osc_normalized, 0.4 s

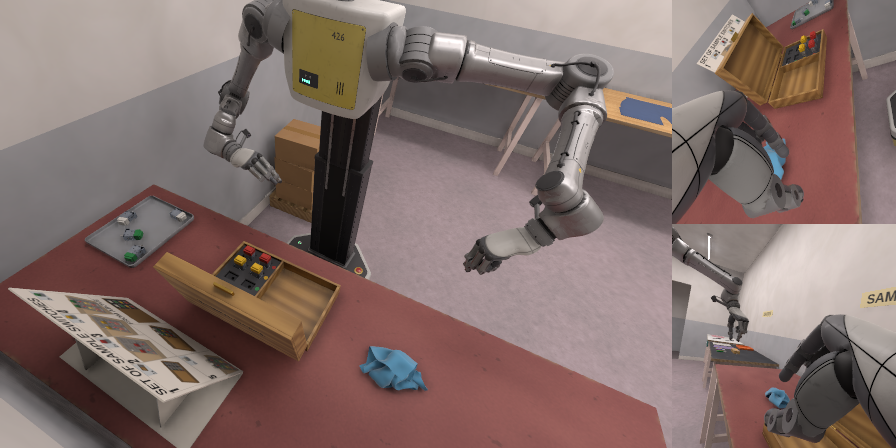R 316 -42 248, -13 77 -62, 45 61 66, 21, tips 14 25 134, 16 76 136, 7 47 80, -11 44 71. L 335 588 263, 0 -1 -100, -56 83 -1, 21, tips 14 -25 134, 17 -76 136, 7 -47 80, -11 -44 71. Base. Camera 931 428 847, -65 -26 -71, -46 88 10

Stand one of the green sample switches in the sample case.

[0.092, -0.041, -0.004, -0.096, -0.072, 0.091, 0.60, 0.000, 0.000, 0.000, 0.000, 0.000, 0.000, 0.000, 0.000, 0.000, 0.000, 0.000, 0.000, 0.000, 0.000, 0.000, 0.000, 0.000, 0.000, 0.60, 0.000, 0.000, 0.000, 0.000, 0.000, 0.000, 0.000, 0.000, 0.000, 0.000, 0.000, 0.000, 0.000, 0.000, 0.000]
